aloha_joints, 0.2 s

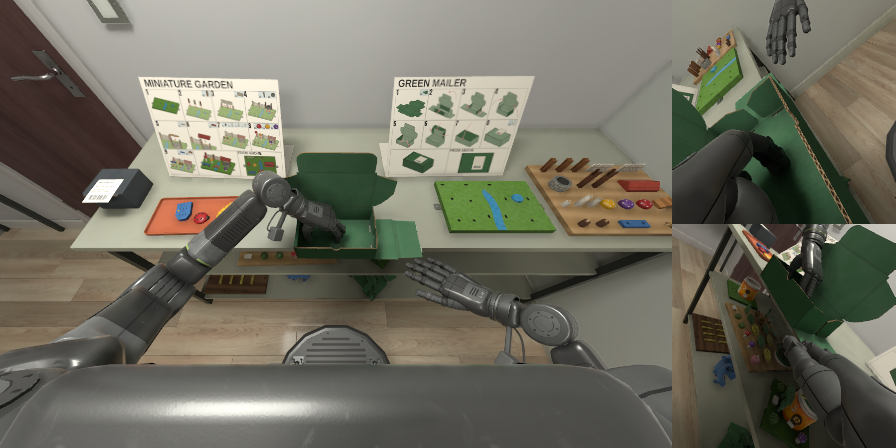R joints -43 37 17 129 76 -49 -53, 232 -260 786, 16 17 -97, 65 72 24, 30, tips 56 104 74, 27 144 97, 4 153 102, -18 145 98, -40 123 85. L joints 36 24 -44 100 67 -79 -43, 397 36 817, 1 0 -100, 1 100 0, 62, tips 15 -8 125, 24 -86 126, 6 -85 125, -10 -41 66, -21 -39 60. Torso joints 304. Base. Head 0 55. Camera 74 -1 1382, 55 0 -84, 0 -100 0
[0.624, 0.427, -0.771, 1.738, 1.163, -1.374, -0.752, 0.65, 0.015, -0.008, 0.125, 0.024, -0.086, 0.126, 0.006, -0.085, 0.125, -0.010, -0.041, 0.066, -0.021, -0.039, 0.060, -0.754, 0.646, 0.304, 2.255, 1.329, -0.851, -0.920, 0.31, 0.056, 0.104, 0.074, 0.027, 0.144, 0.097, 0.004, 0.153, 0.102, -0.018, 0.145, 0.098, -0.040, 0.123, 0.085, 0.304, 0.000, 0.000, 0.000, -0.001, 0.960]

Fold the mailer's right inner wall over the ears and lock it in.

[0.620, 0.425, -0.788, 1.716, 1.144, -1.377, -0.759, 0.67, 0.015, -0.007, 0.124, 0.024, -0.084, 0.125, 0.006, -0.090, 0.127, -0.010, -0.041, 0.065, -0.021, -0.039, 0.060, -0.739, 0.548, 0.249, 2.177, 1.285, -0.753, -0.961, 0.31, 0.056, 0.104, 0.075, 0.027, 0.143, 0.097, 0.004, 0.152, 0.103, -0.018, 0.145, 0.098, -0.039, 0.123, 0.086, 0.303, 0.000, 0.000, 0.000, 0.000, 0.959]
